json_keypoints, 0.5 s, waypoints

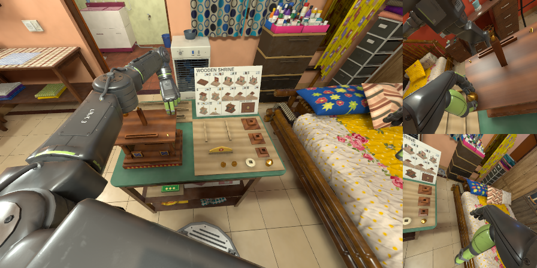R 410 -321 1182, 0 0 -100, 96 -26 0, 96, tips 15 -12 123, 21 106 124, 4 106 125, -13 107 122, -28 104 102. L 536 323 982, -1 0 -100, 78 62 0, 18, tips 16 -30 124, 24 -64 125, 6 -64 125, -10 -42 56, -22 -41 51. Base. Head 18 50. Camera 97 23 1416, 61 20 -77, 31 -95 0
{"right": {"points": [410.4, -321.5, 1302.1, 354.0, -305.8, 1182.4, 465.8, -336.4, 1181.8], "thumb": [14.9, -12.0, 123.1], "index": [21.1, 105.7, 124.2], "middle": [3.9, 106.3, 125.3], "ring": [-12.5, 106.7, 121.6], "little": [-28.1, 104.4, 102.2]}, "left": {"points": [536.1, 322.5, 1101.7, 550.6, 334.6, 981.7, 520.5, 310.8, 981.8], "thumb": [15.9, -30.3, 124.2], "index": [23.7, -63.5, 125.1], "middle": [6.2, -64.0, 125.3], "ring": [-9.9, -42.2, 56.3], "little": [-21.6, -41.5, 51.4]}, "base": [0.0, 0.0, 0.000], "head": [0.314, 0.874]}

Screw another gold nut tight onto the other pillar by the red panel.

{"right": {"points": [409.8, -321.1, 1302.2, 353.5, -305.6, 1182.5, 465.3, -336.2, 1182.0]}, "left": {"points": [535.2, 322.3, 1103.6, 540.3, 351.5, 983.8, 529.2, 294.4, 983.5], "thumb": [15.4, -19.5, 124.2], "index": [23.9, -74.4, 125.0], "middle": [6.2, -72.8, 125.1], "ring": [-9.9, -40.4, 61.9], "little": [-21.6, -39.8, 56.2]}}
